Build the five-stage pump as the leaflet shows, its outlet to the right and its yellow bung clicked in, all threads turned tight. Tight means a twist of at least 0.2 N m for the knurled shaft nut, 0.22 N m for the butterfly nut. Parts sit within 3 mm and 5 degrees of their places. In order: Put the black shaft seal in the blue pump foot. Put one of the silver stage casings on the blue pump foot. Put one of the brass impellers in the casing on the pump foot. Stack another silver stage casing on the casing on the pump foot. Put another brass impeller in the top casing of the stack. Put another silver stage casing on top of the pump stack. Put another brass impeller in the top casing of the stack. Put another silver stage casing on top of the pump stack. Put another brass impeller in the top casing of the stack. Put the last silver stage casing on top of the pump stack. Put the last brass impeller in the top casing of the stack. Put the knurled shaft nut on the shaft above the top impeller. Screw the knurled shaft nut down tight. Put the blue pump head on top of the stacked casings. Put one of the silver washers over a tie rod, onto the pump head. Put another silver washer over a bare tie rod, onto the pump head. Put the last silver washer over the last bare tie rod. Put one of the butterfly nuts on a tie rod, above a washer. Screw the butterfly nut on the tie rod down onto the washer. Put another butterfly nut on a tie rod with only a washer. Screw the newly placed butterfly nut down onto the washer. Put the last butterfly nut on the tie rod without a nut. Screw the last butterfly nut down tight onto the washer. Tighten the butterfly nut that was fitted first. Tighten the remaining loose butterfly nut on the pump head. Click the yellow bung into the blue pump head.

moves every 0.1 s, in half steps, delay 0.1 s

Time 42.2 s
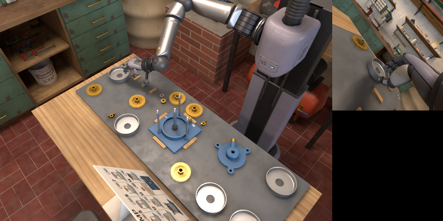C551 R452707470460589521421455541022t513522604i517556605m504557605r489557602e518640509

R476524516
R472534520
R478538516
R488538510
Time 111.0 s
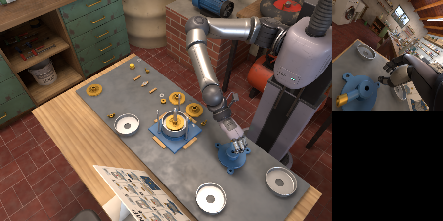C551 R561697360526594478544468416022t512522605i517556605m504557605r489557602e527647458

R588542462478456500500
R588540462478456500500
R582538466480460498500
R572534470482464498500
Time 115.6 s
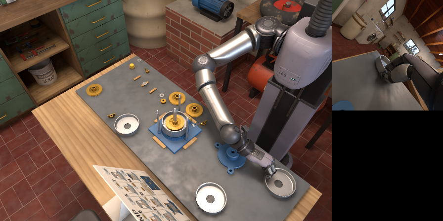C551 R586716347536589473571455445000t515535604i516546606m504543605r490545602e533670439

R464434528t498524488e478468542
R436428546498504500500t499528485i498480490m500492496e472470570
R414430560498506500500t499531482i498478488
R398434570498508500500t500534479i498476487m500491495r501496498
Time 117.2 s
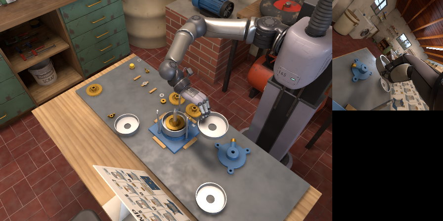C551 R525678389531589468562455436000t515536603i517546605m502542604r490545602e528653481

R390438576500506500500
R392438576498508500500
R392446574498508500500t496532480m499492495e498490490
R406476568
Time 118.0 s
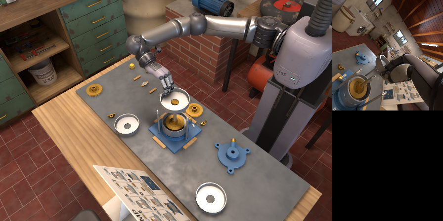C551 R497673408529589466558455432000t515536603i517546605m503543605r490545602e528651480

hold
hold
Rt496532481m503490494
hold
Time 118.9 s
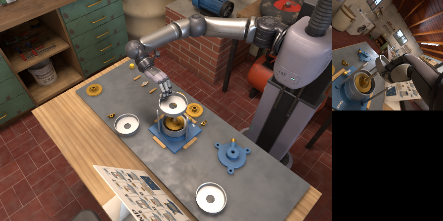C551 R497676408529590466558455432000t514535604i517546605m503543605r490545602e528652480

hold
R504494500
hold
R504494500498500500500
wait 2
R510514504500500502500t494532480r500497499
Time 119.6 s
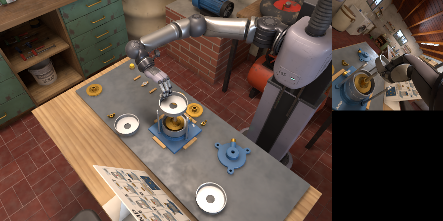C551 R497676408529589466558455432000t514535604i517546605m503543605r490545602e528652480

R514534506500500504500
R514564506
R510584504
R506590502
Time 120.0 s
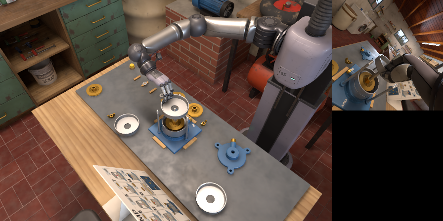C551 R498682409528590466559457432000t513535604i517546605m503543605r489546602e529653482

R504582500
R504564500
R504546500
R504528500
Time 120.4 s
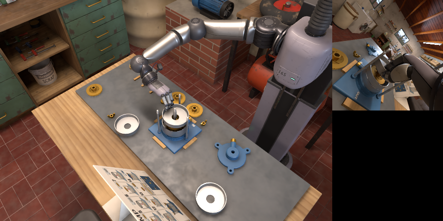C551 R498696409528590466559457432000t513535604i517546605m503543605r489546603e529657482

R504516500
R504508498
R504504498498500498500
R504504498494500496500i498474485r501495498
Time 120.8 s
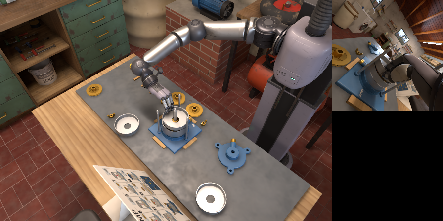C551 R498699409527590466558456432000t512535604i517546605m503543605r489546603e529658481

R504506500492500494500
R502506502
R502502504
hold
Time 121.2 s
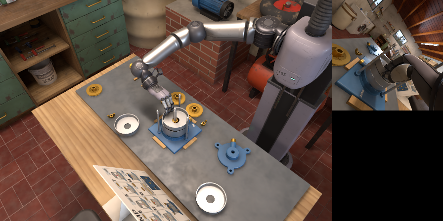C551 R498700409530588463557453433000t512535604i518546605m503543605r489546603e529660480

hold
hold
R504492502
R504486502
R502478502
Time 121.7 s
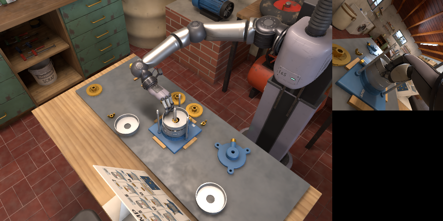C551 R498700409530588463557453433000t512535604i518546606m503543605r489546603e529660480

R502476500
hold
hold
R504492500
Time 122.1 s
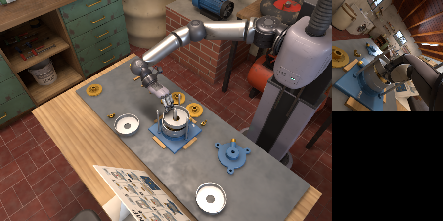C551 R498698409530588463557453433000t512535604i518545605m503543605r489547603e529659481

hold
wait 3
R498500496504500502500
R494504494510500504500t496531481i497475486r501493497
R494506494
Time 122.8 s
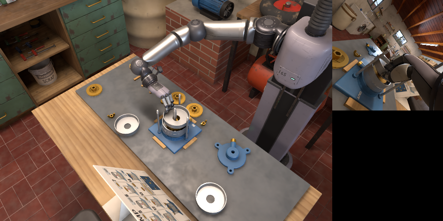C551 R498698409529589464557454432000t512535604i518545605m503543605r489547603e529658480

R498504496
R502504496
R504502498498500498500
R504504498494500496500
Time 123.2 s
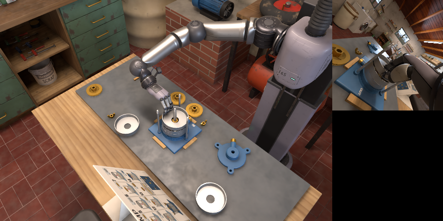C551 R497699408528590468558457431000t512535604i518545605m503543605r489547603e528658479

R504506500492500494500
R502506502492500494500
R502502504
hold
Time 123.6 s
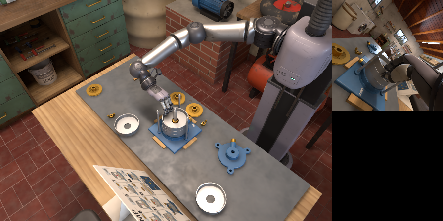C551 R497700408531588465557453432000t512535604i518545605m503543605r489547603e528660478

R502498502
hold
Rt497532481
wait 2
R502500500500500500500t497517492i499487494m501494497r500497499
Rt499500500i500499500m500499500r500499500
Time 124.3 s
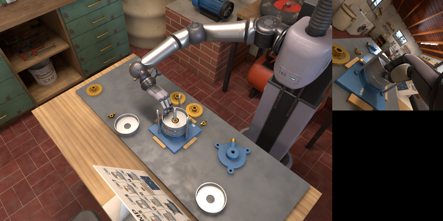C551 R497700408531588464557453432000t512535604i518545606m503543605r489547603e528660478

Rt500499500i499501500m500502500r500502500
Rt499498500i499502500m500503500r500503500
Rt499497499i499503499m500504499r500504499
Rt500492500i500507499m500509499r500507499
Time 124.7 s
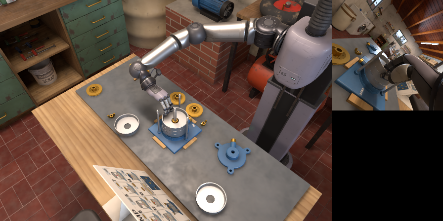C551 R497700408531588465556453432002t512532604i518548606m503546606r489549603e528660478

Rt500492500i499507499m500507500r500505499
Rt501495501i500504500r500502500
Rm501501500
Ri500499500
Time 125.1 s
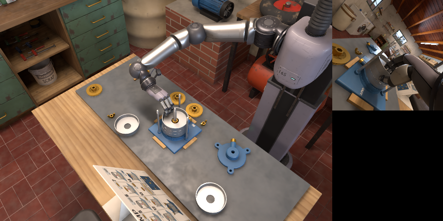C551 R497701408531588464556453432017t513525605i518554605m503553605r489554603e528660478

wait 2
R502480500e500502504
R502462500
R504438500
R504424500
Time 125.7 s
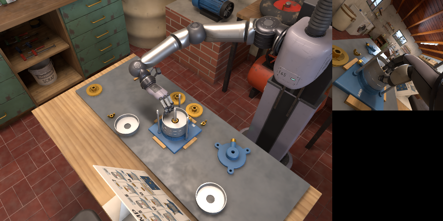C551 R497697408531588464556453432016t513525605i518554605m504553605r489554603e528660478

R504424500
R502436500
R502458500
hold
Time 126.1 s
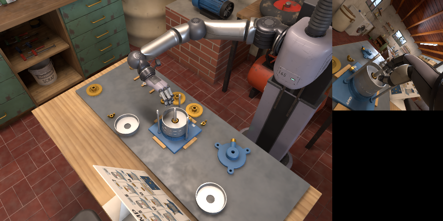C551 R497687408531588464556453432016t513525605i518554605m504553605r489554603e528656480

hold
hold
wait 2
Rt500497500i500505501m500498498r501499499
Rt499486502i498517503m500488488r501490493
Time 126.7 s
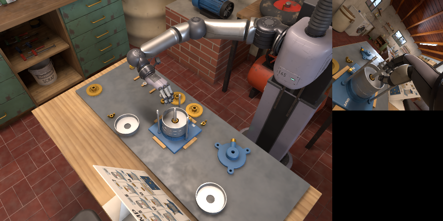C551 R497685408531588464556453432016t513525605i518554605m504553605r489554603e528655480

Rt500474501i497528501m501483474r502480478
Rt500470498i495528497m502488467r502480462
Rt501477497i497518496m501495471r501491463
Rm500500484
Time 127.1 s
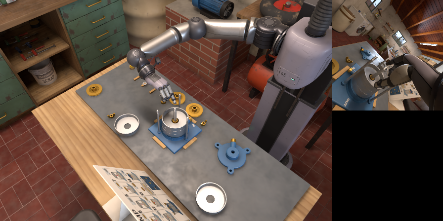C551 R497685408531588464556453432044t512502606i515580607m505537579r491534580e528655480

Rr500502490
Rm500500498
R502494500502500500500t499505501i499496501
R504474504508504502500t499514501i499488501
